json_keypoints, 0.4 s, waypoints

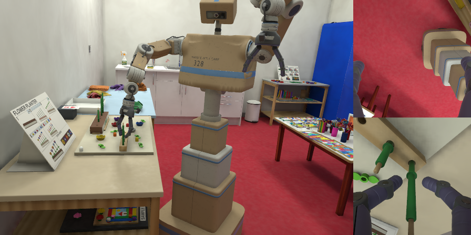R 541 -234 102, 20 -2 -98, 14 99 0, 26, tips 0 -21 146, 0 21 146. L 417 381 474, 0 0 -100, 0 -100 0, 126, tips 0 75 146, 0 -74 147. Base. Camera 1490 641 562, -83 -49 -27, -53 85 5
{"right": {"points": [517.8, -230.7, 219.2, 538.2, -256.2, 101.5, 544.6, -210.9, 101.7], "thumb": [0.0, -21.2, 145.8], "index": [0.0, 21.2, 146.3]}, "left": {"points": [416.9, 381.4, 594.3, 416.6, 308.3, 474.4, 416.6, 454.4, 474.3], "thumb": [0.0, 74.5, 146.0], "index": [0.0, -74.1, 146.5]}, "base": [0.0, 0.0, 0.000]}

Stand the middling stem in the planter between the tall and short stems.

{"right": {"points": [517.8, -230.5, 212.6, 539.0, -250.5, 95.0, 543.9, -216.3, 95.1], "thumb": [0.0, -14.9, 145.8], "index": [0.0, 15.0, 146.3]}, "left": {"points": [416.8, 381.5, 594.3, 416.5, 308.4, 474.4, 416.5, 454.5, 474.3]}}
